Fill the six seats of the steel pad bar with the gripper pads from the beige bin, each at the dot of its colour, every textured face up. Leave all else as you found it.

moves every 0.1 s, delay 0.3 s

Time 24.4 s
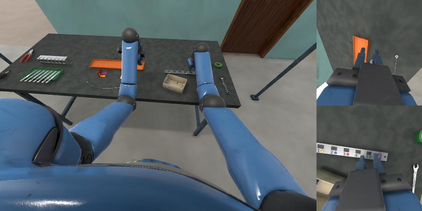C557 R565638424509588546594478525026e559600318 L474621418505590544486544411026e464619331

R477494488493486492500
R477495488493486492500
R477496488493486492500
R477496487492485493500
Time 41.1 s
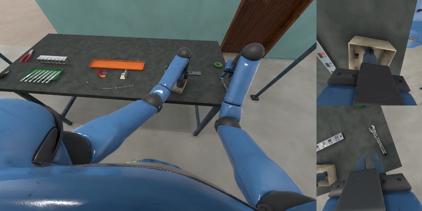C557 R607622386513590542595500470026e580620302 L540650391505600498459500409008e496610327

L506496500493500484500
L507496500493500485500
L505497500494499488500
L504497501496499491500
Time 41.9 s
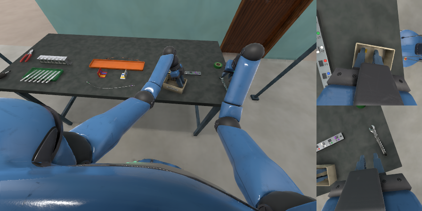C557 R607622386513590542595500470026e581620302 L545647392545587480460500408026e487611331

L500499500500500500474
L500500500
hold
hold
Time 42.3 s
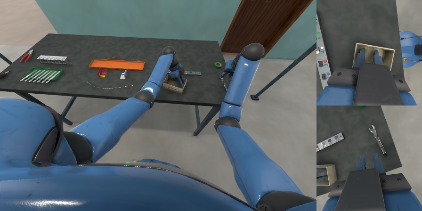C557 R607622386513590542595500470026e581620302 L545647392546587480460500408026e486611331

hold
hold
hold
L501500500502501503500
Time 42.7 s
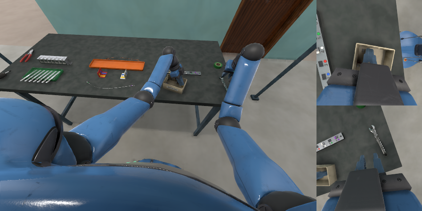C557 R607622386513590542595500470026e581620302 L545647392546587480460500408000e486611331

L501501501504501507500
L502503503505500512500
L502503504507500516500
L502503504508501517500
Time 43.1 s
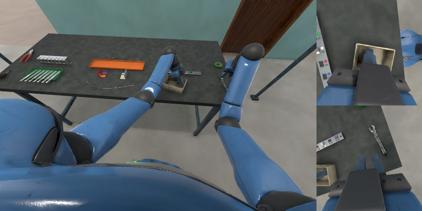C557 R607622386513590542595500470026e581620302 L545647392542589482459501409000e487610331

L502504503508501517500
L502503504508501517500
L502503503507501516500
L501504502505500511500
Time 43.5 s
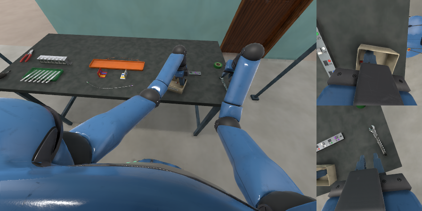C557 R607622386513590542595500470026e580620302 L546649394520597491458500409000e494606331

L500506501503500505500
L499504500
L498502499
L496501498
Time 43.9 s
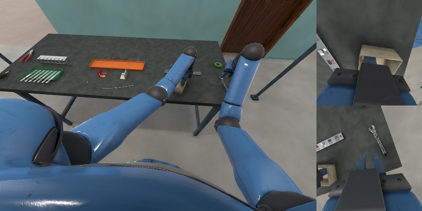C557 R607622386513590542595500470026e580620302 L547651395500600500458500409000e501600329

L494501497
L493501497
L493501498
L493501498
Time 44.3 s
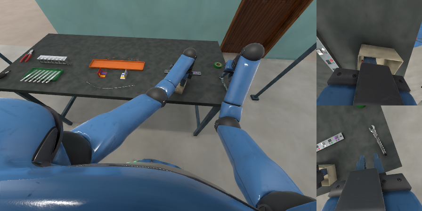C557 R607622386513590542595500470026e581620302 L546652394500600500457500410000e501602329

L493501497
L494501497
L494501498
L495501498
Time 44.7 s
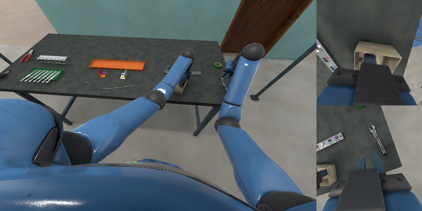C557 R607622386513590542595500470026e581620302 L543652393501600500457501410000e499606328

L497500498
L498498499
L499495500500500500526
L501495500499500497500
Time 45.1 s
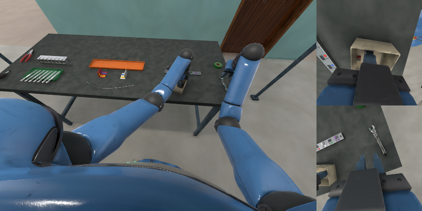C557 R607622386513590542595500470026e581620302 L541652392501600500457500409000e498608327

L503496499497500494500
L503497499495500489500
L504496500493500486500
L504496500492500484500
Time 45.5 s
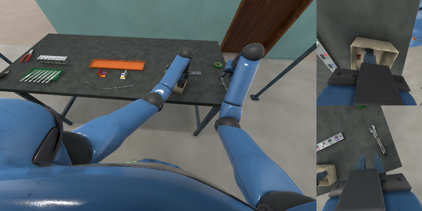C557 R607622386513590542595500470026e580620302 L541650392503600499457500410000e497609327

L504496499493499484500
L504496498493499484500
L505495499493500485500
L503497500494500488500
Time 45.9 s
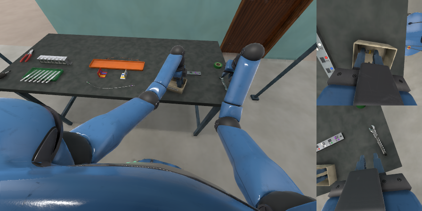C557 R607622386513590542595500470026e581620302 L543649392525596489458500409026e492609329

L502498500496500491500
L501498499
L500499499499500499500
hold
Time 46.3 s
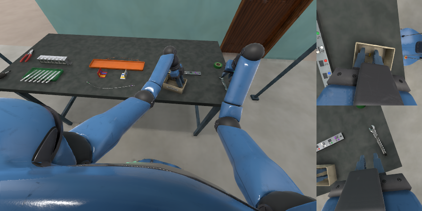C557 R607622386513590542595500470026e581620302 L544647392544588480458500409026e487610331

hold
L501505500
L501509500
L501508500
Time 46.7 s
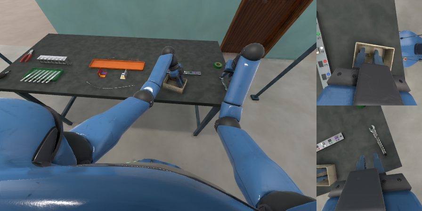C557 R607622386513590542595500470026e580620302 L544647392546586479458500409026e486610332

L500505500
hold
hold
L500500500501500500487
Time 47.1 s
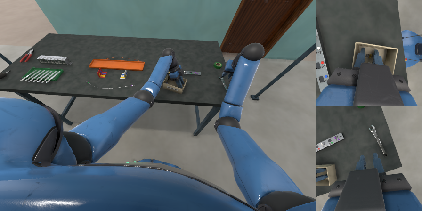C557 R607622386513590542595500470026e581620302 L545650392546586479458500409026e486610332

hold
hold
hold
hold
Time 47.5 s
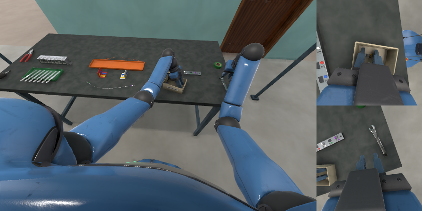C557 R607622386513590542595500470026e581620302 L545651392545587480458501409026e486611331

L500499500500500500493
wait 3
L500495500499496502500
L499490501499492503500
L498485503500488504500
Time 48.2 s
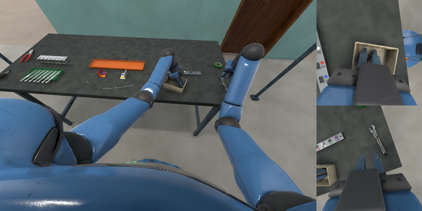C557 R607622386513590542595500470026e581620302 L545651392545587480458501409017e486611331

L498481503500485506500
L499479504499483506500
L498480504499482506500
L497481506500483505500
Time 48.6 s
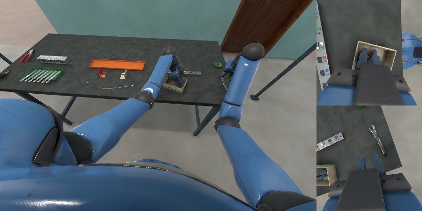C557 R607622386513590542595500470026e581620302 L544647393544588484469498405017e486612331

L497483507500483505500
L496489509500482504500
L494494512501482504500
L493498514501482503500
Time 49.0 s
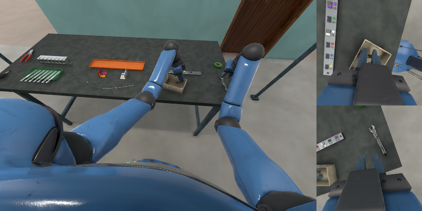C557 R607622386513590542595500470026e580620302 L543638395539592495496496400017e488611330

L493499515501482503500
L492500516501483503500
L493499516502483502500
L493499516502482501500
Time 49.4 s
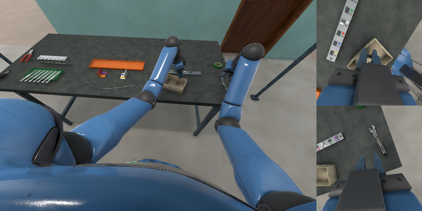C557 R607622386513590542595500470026e581620302 L541634400534594505524497403017e489610331

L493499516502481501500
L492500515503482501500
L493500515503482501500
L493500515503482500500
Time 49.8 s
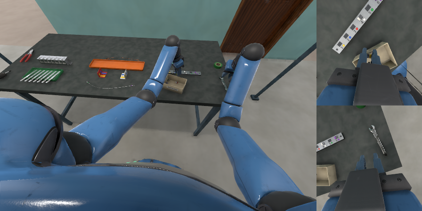C557 R607622386513590542595500470026e581620302 L538635407528595515549500413017e489609331

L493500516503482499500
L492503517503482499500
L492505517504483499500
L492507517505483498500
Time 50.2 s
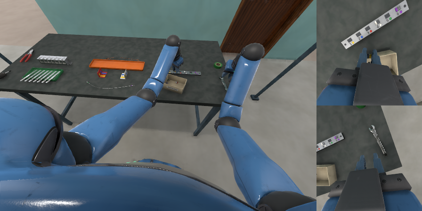C557 R607622386513590542595500470026e581620302 L535635414521594526572503430017e490608332

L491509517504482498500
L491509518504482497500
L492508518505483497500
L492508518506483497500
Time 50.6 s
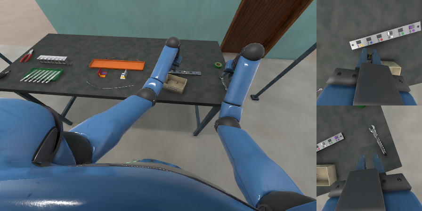C557 R607622386513590542595500470026e581620302 L531637422515592536588505453017e489607332

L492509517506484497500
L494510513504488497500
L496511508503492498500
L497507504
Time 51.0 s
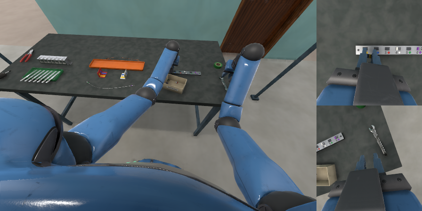C557 R607622386513590542595500470026e581620302 L527641430508589545598503478017e489606333

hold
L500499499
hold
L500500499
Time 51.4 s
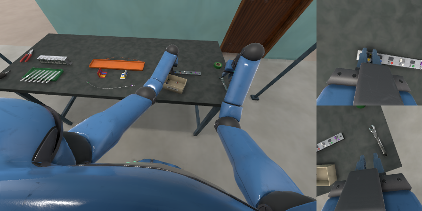C557 R607622386513590542595500470026e581620302 L525646434504586550600500492017e489606333

L500501497498500500500
L499503495495500500500
L499505492492500500500
L499507491491500500500
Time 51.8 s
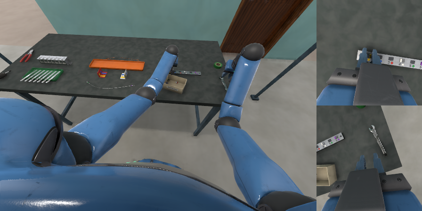C557 R607622386513590542595500470026e581620302 L525645434504586550600501491017e489606333

L499506494494499500500
L499505497498499500510
L500502499500500500509
L500500500
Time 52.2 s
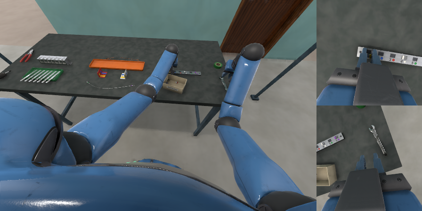C557 R607622386513590542595500470026e581620302 L525648431504591541600500491017e489603335

hold
hold
L500499500502500500500
L500499500504500500500
